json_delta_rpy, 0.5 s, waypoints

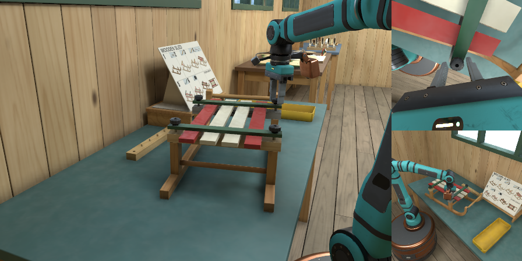R 330 -377 199, 0 0 -100, 55 -83 0, 44. Camera 275 813 482, 27 -91 -33, -96 -28 0

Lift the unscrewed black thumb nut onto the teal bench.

{"arm": {"position": {"x": -0.2, "y": -0.4, "z": -0.3}, "rotation": {"roll": -0.1, "pitch": 0.0, "yaw": 0.0}, "grip": 0.03}}
